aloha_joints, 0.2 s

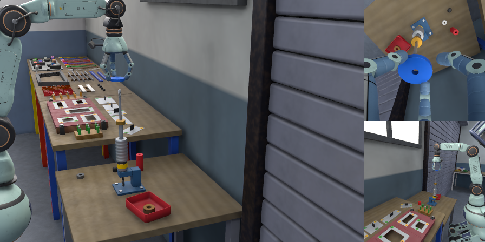R joints 8 -2 81 2 90 -23, 401 -51 464, 0 1 -100, 97 26 0, 54, tips 0 -37 147, 25 15 145, -33 20 147. Torso joints 166. Base. Camera -319 -1431 753, 57 77 -29, 80 -60 0
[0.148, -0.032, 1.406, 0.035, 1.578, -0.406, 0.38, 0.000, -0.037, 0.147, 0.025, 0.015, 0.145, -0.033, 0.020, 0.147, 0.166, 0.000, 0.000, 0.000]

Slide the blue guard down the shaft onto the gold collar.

[0.173, -0.026, 1.432, 0.035, 1.545, -0.432, 0.27, 0.000, -0.031, 0.145, 0.025, 0.015, 0.145, -0.027, 0.012, 0.145, 0.166, 0.000, 0.000, 0.000]
